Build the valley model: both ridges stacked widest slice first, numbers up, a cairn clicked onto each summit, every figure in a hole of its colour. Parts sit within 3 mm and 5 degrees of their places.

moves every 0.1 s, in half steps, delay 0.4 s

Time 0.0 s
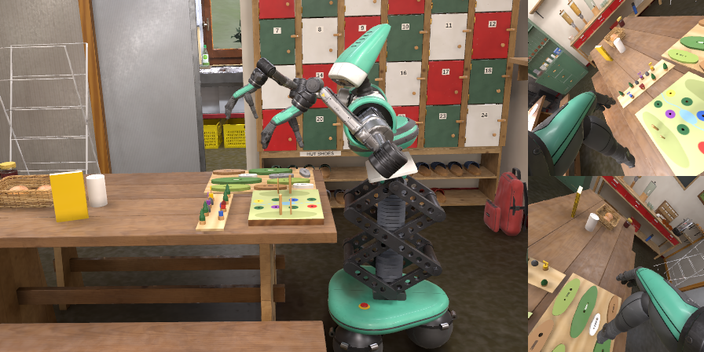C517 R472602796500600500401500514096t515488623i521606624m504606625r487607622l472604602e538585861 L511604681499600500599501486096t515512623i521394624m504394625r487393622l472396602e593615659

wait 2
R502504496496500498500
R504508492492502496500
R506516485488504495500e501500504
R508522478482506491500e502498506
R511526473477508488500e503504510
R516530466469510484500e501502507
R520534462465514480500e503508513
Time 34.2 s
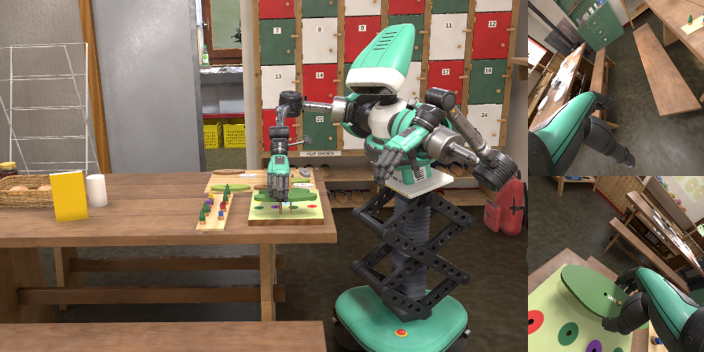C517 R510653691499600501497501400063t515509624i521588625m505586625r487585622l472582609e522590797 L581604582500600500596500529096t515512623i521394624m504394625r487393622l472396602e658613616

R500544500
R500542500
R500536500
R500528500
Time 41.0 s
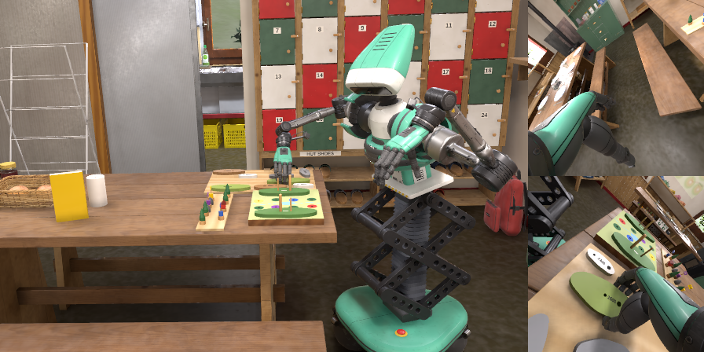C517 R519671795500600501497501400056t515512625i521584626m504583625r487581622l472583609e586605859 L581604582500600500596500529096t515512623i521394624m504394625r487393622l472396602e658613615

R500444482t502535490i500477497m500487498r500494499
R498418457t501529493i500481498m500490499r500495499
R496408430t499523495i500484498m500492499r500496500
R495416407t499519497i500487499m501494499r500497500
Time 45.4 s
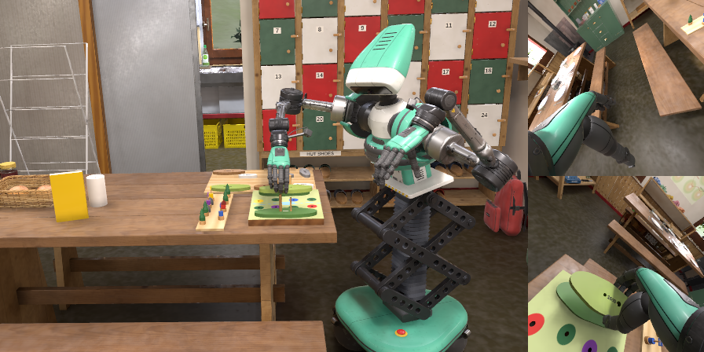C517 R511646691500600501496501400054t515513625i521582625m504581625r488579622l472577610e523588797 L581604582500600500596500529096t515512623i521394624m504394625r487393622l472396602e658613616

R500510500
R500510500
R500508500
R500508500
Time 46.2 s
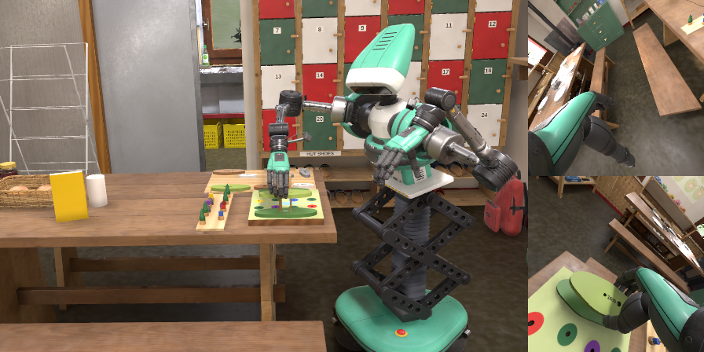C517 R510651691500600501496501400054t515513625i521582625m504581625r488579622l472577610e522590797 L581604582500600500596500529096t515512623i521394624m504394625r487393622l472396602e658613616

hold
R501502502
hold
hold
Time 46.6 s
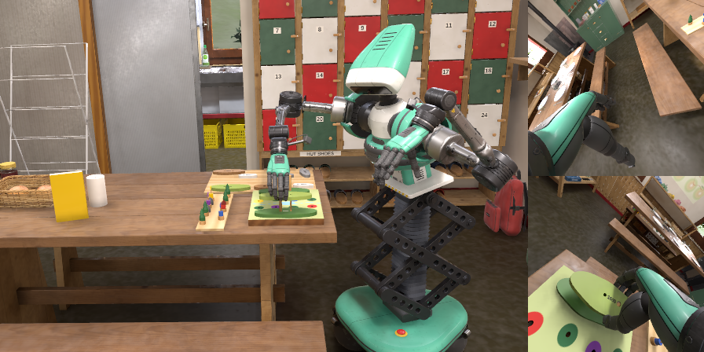C517 R510653691500600501497501400054t515513625i521582625m504581625r488579622l472577610e522591797 L581604582500600500596500529096t515512623i521394624m504394625r487393622l472396602e658613616

R500498500
R500504500
R500516500e499498496
R500528500
R500534500
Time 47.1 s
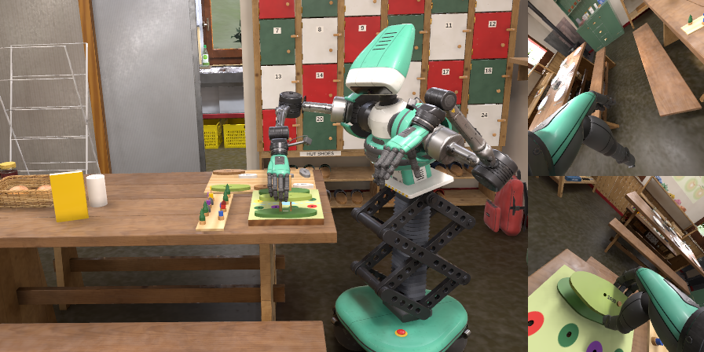C517 R510653691500600501496501400054t515513625i521582625m504581625r488579622l472577610e522591797 L581604582500600500596500529096t515512623i521394624m504394625r487393622l472396602e658613616

R500532500
R500528500
R500522500
R500518500
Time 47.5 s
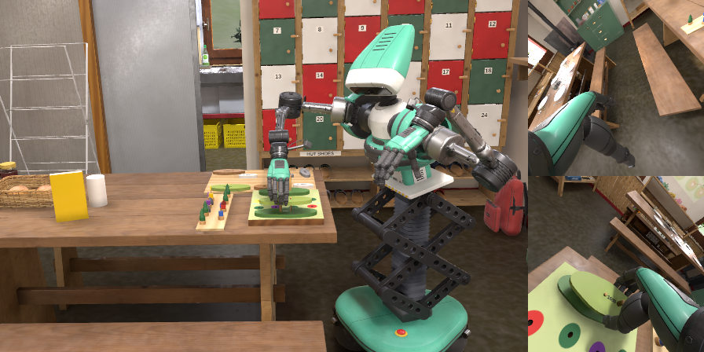C517 R510659691500600501497501400054t515513625i521582625m504581625r488579622l472577610e522592796 L581604582500600500596500529096t515512623i521394624m504394625r487393622l472396602e658614615

R500510500
R501504502
hold
Rt501527494i499485498m500492498r499497500
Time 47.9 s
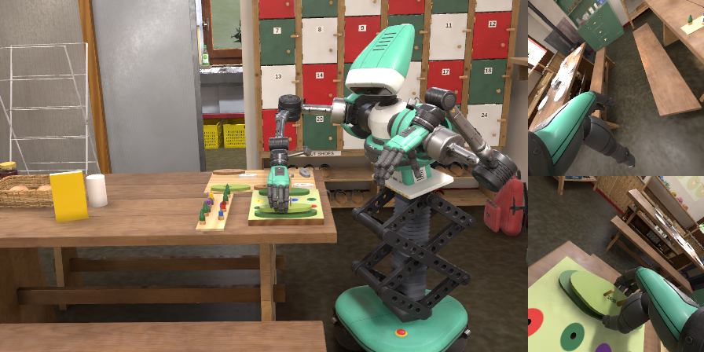C517 R510664691500600501497501400054t515513625i521582625m504581625r488579622l472577610e522595795 L581604582500600500596500529096t515512623i521394624m504394625r487393622l472396602e658614615

R500500500
Rt501513498i500493499m500496499r500499500
Rt500500501i501500500m500500501r501500500
Rt500499500i501501500m500501500r501501500l500501500
Rt500499500i500501500m500502500r500502500l500502500
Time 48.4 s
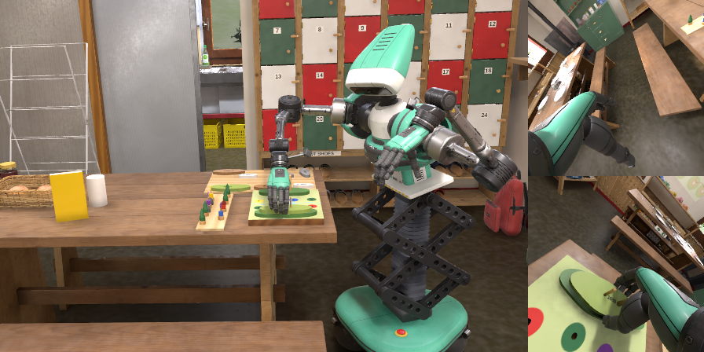C517 R510665691500600501497501400054t515513625i521582625m504580625r487579622l472577610e522595795 L581604582500600500596500529096t515512623i521394624m504394625r487393622l472396602e658614615

Rt500499500i500502500m500502500r500503500l500503500
Rt500498500i500503500m500503500r500504500l500504500
Rt500493500i500506500m500506500r500507500l501509500
Rt500495500i500504500m500505500r500506500
Ri500501500
Rt499500500l500503499
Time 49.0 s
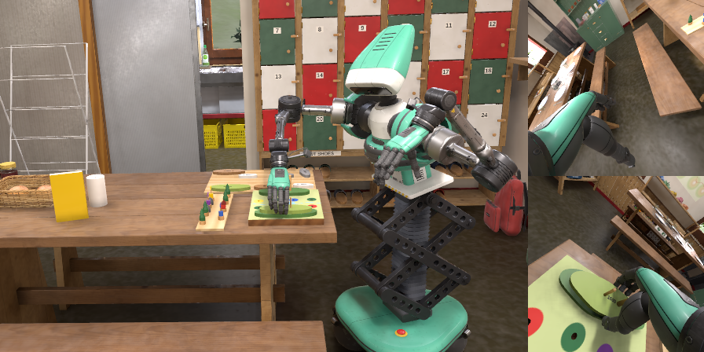C517 R510665691500600501497501400059t516510625i521585625m504583625r488582622l472579610e522595795 L581604582500600500596500529096t515512623i521394624m504394625r487393622l472396602e658614615

R500488500
R501470502t500501500
R498444507500504500500
R494420518500510500500e509456524
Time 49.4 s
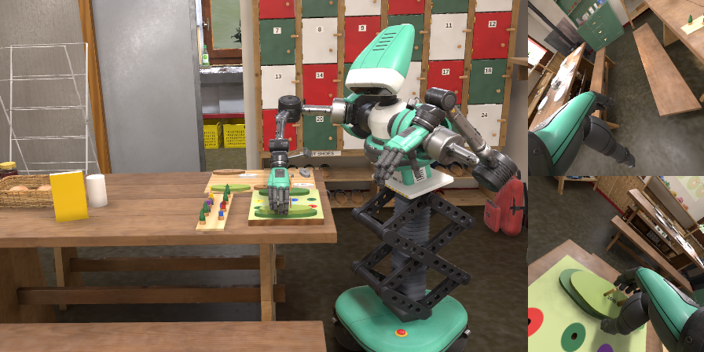C517 R510665691500600501497501400069t515505625i521589625m504588625r488588622l473588610e522595795 L581604582500600500596500529096t515512623i521394624m504394625r487393622l472396602e658614615

R487414537500522500500
R479426562502538499500
R472448578502550499500
R465464586500554500500
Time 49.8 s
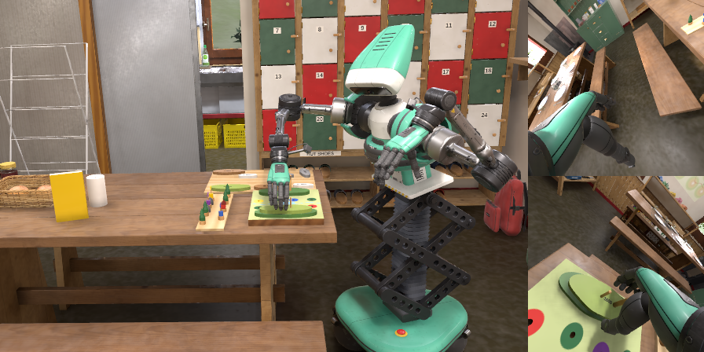C517 R510656692500600501494501400068t515505625i521588625m504588625r488588622l473590609e523590798 L581604582500600500596500529096t515512623i521394624m504394625r487393622l472396602e658613615

R465474589500554500500e537478568
R467482588502554499500
R467486588502556499500
R465490589500556500500
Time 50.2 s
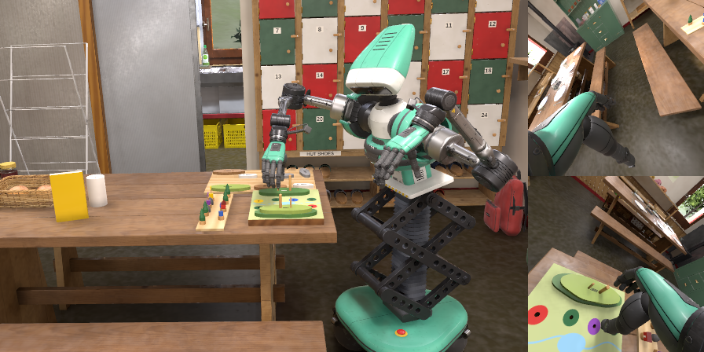C517 R505642706500600501465501406068t515505625i521588625m504588625r488588622l473590609e528582813 L581604582500600500596500529096t515512623i521394624m504394625r487393622l472396602e658613615

R464492591501556502500
R465496589503556500500e530502542
R465496589502556499500e529504538
R465496589502554499500e526506531
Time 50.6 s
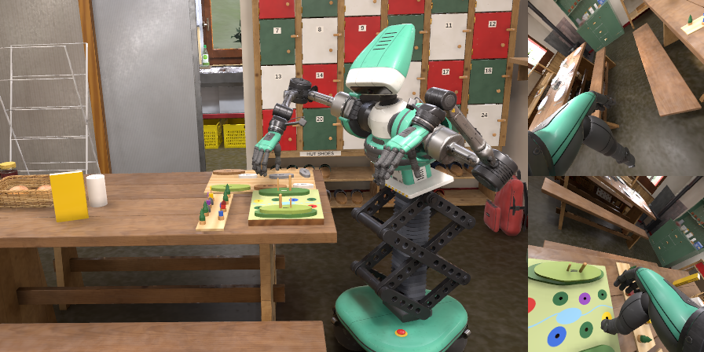C517 R498638725500600500430500428068t515505625i521588625m504588625r488588622l473590609e536581826 L581604582500600500596500529096t515512623i521394624m504394625r487393622l472396602e658613616

R465500589502554499500
R465500589503556500500
R464502591503556500500
R462500589502556499500
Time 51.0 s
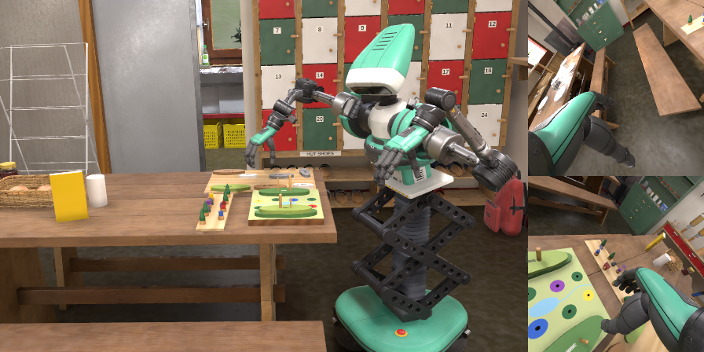C517 R490637744500600500407500463068t515505625i521588625m504588625r488588622l473590609e542583835 L581604582500600500596500529096t515512623i521394624m504394625r487393622l472396602e658613615

R465502589502556499500
R465504589502556499500e509502508
R464504591502556499500e508496506
R464506591503556500500
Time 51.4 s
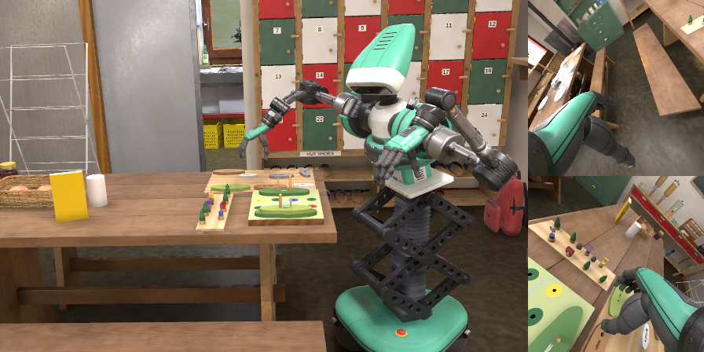C517 R483637763500600500400500503068t515505625i521588625m504588625r488588622l473590609e547586840 L581604582500600500596500529096t515512623i521394624m504394625r487393622l472396602e658613616

R465508589503556500500
R465512589502556499500
R464516591502556499500
R464518591502556499500
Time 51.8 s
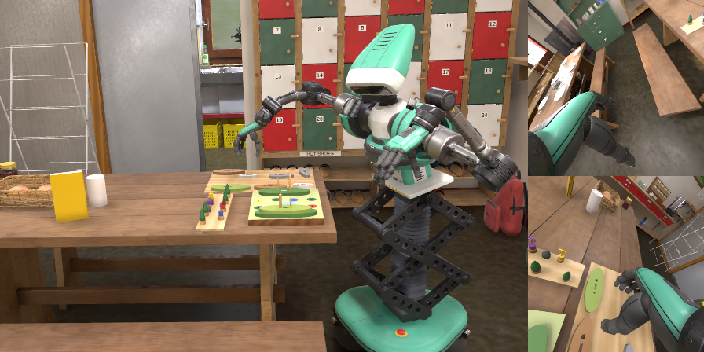C517 R476637782501600500410501543068t515505625i521588625m504588625r488588622l473590609e548587842 L581604582500600500596500529096t515512623i521394624m504394625r487393622l472396602e658613616

R464524588502556499500e484498484
R464530588502556499500e479498481
R465540589503556500500e475502477
R465554589503554500500
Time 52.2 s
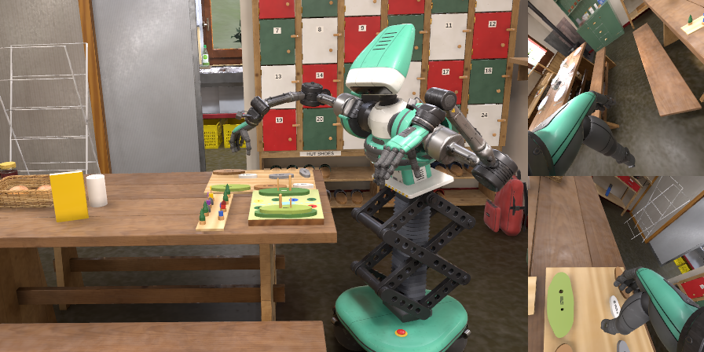C517 R469639799501600500431501572068t515505625i521588625m504588625r488588622l473590609e548588841 L581604582500600500596500529096t515512623i521394624m504394625r487393622l472396602e658613616

R465562586502552499500
R468564577500548500500
R475560557501536502500
R487548532501522502500
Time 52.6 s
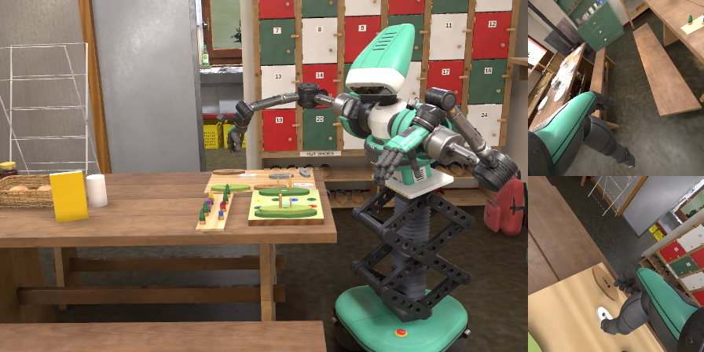C517 R461647821502600500471500596068t515505625i521588625m504588625r488588622l473590609e542589836 L581604582500600500596500529096t515512623i521394624m504394625r487393622l472396602e658613615

R495532512
hold
hold
R500500500500500500500
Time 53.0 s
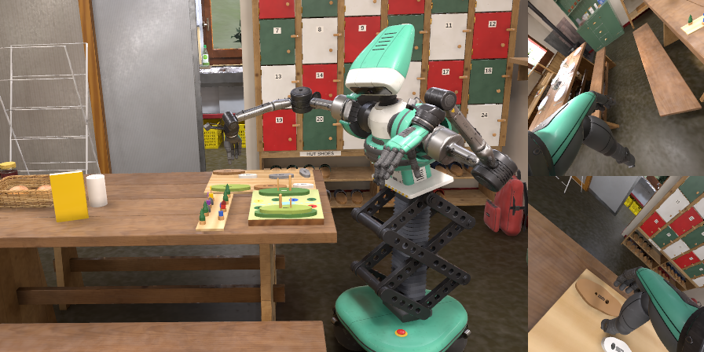C517 R455661836502600500502500600068t515505625i521588625m504588625r488588622l473590609e535594829 L581604582500600500596500529096t515512623i521394624m504394625r487393622l472396602e658613615

hold
hold
hold
hold
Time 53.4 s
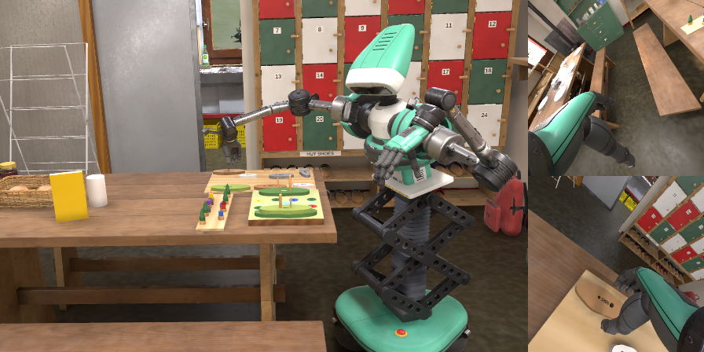C517 R455663836501600500504500600068t515505625i521588625m504588625r488588622l473590609e535594829 L581604582500600500596500529096t515512623i521394624m504394625r487393622l472396602e658613615

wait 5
R499510498
R499522498
R500528500
R501526502
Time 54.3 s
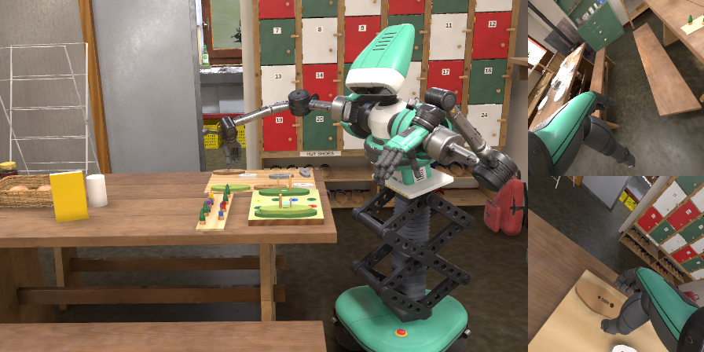C517 R455663836502600500504500600068t515505625i521588625m504588625r488588622l473590609e535595829 L581604582500600500596500529096t515512623i521394624m504394625r487393622l472396602e658613615

R500522500e494502492
R500518500
hold
hold
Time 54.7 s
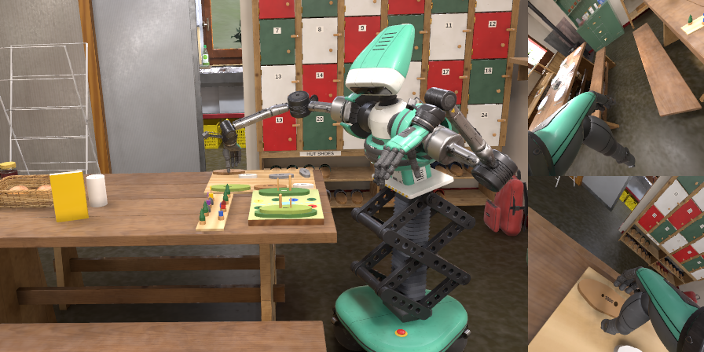C517 R455668836502600500504500600068t515505625i521588625m504588625r488588622l473590609e534596828 L581604582500600500596500529096t515512623i521394624m504394625r487393622l472396602e658613615

R500500500
hold
R500500500502500499500t500502500i500497500m500497500r500498500l500496501
Rt500508500i500491500m500492500r500492500l500490501
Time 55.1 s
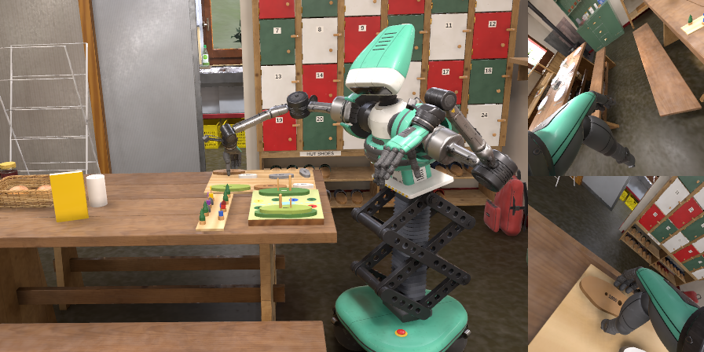C517 R455671836502600500504500600068t515505625i521588625m504588625r488588622l473590609e533597827 L581604582500600500596500529096t515512623i521394624m504394625r487393622l472396602e658613615

Rt500511500i500487500m500488500r500488500l500487500
Rt500511500i500488500m500488500r500488500l500490500
Rt500509500i500495500m500495500r500495500l500498499
Rt500499500i500499500m500501500r500495500l500497500
Rt501515498i499492499m500497499
Rt502531492i499483496m500492497
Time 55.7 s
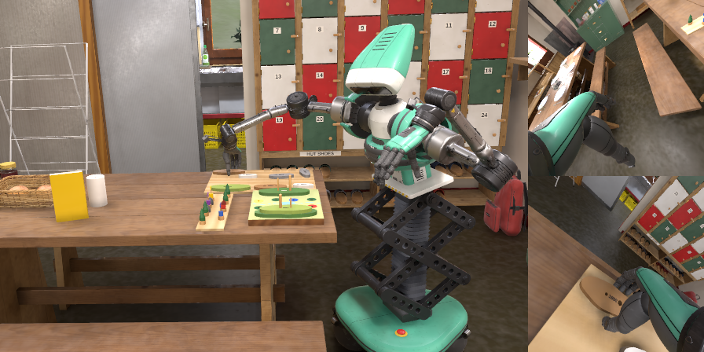C517 R455671836502600501504499600050t515514625i521578625m504579625r488579622l473578609e533597826 L581604582500600500596500529096t515512623i521394624m504394625r487393622l472396602e658613615

R502496499t504542486i499477494m500489497r500494498
R502480496500498500500t503539487r500493498
R505464488500492500500t503539487i499474494m500487497l500497500
R516462463500478500500t501536488i500476494m501488497r501495499
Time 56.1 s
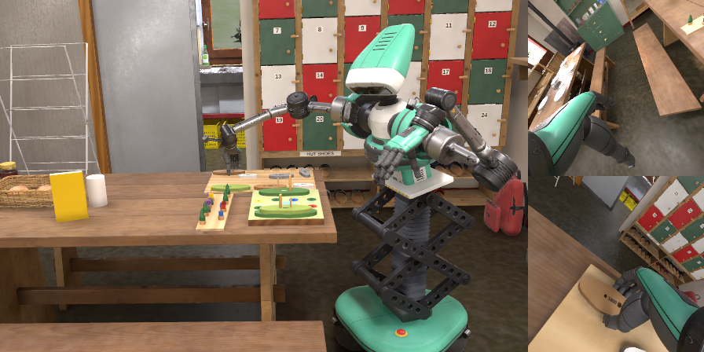C517 R455671836502600501504499600046t515515625i521577625m504576625r487574622l473574609e533597826 L581604582500600500596500529096t515512623i521394624m504394625r487393622l472396602e658613615

R527470438500462500500t500532491i500479496m501490498r501496499
R532478421498450501500t499526493i500482497m501492498r501497500
R536482412498444501500t499522495i500485497m500493498e532486535
R536486409500444500500t498518496i500487498m500494499r500498500
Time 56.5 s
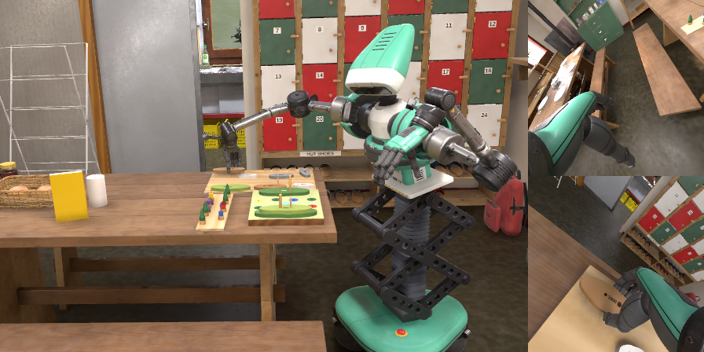C517 R456666834502600501500499600044t517517624i520577625m503575625r487573621l473572609e536594830 L581604582500600500596500529096t515512623i521394624m504394625r487393622l472396602e658613615

R536486409500444500500t499516497i500489498m500495499
R535486411499444498500
R535484411499444498500t500521497i500487498m500494499r500497499
R538486411499444498500t501527494i499484497m500493498r500496499e511494509
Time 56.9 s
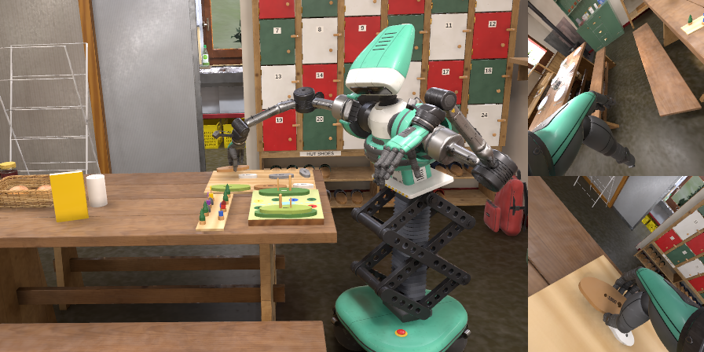C517 R462662817501600501463499593045t516516624i521577625m504575625r488573622l473571609e542591837 L581604582500600500596500529096t515512623i521394624m504394625r487393622l472396602e658613615

R538486411499444498500t501530493i499483497m500492498e508492506
R535484411497444500500e503490503
R535484411498444501500
R535484411500444500500t501528493
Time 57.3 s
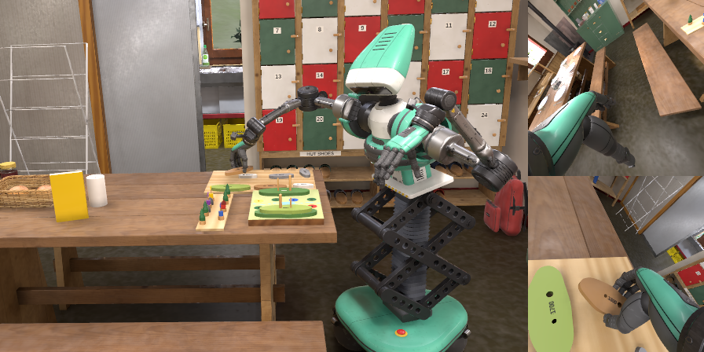C517 R470659797501600502428500570045t515515624i521576625m504575625r488573622l473571609e545591840 L581604582500600500596500529096t515512623i521394624m504394625r487393622l472396602e658613615

R536486412499444498500t501527494i500484497
R538486411499444498500t501525495m501493499
R536484409498444501500t501524495i500485497e487488485
R535484411497444500500t501523495i500486497m500494498r500497499e486484480
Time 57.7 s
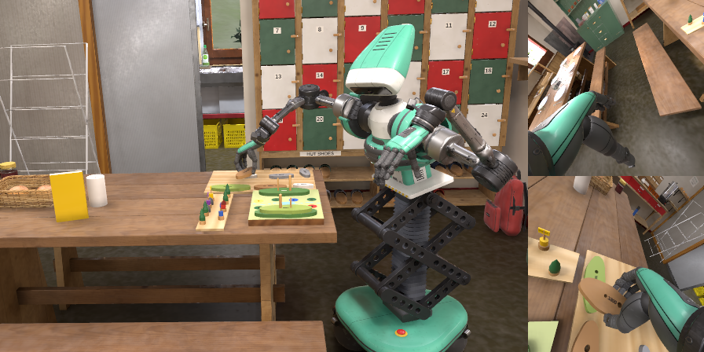C517 R477656778500600502406500534045t515516624i521576626m504574625r487573622l473571609e545590840 L581604582500600500596500529096t515512623i521394624m504394625r487393622l472396602e658614615

R535484411499444498500t500522496e482482476
R535486411499444498500t500521496i499487497m500495498e480484473
R535486411498444501500r500498500e478486471
R535484411498444501500t501524495i500486498m500494499e477484467
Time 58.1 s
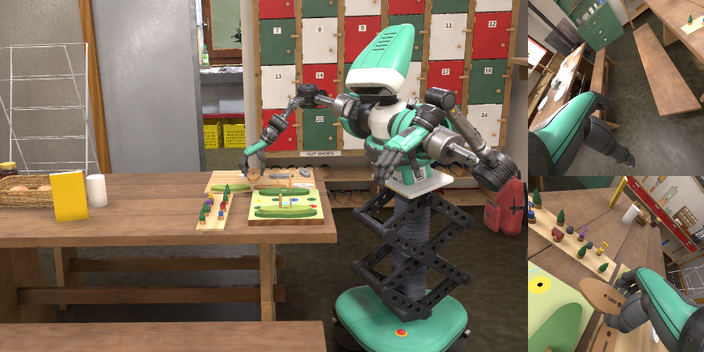C517 R485653758500600502400500493045t515516624i521576626m504574626r487573622l473571609e543587837 L581604582500600500596500529096t515512623i521394624m504394625r487393622l472396602e658613616

R535482411499444498500t501527494i500485497
R535484411499446498500t501529494i500484497m500493499r501497499
R535486411499446498500t501528494r501496499
R533486409499444498500t502527494e473488447
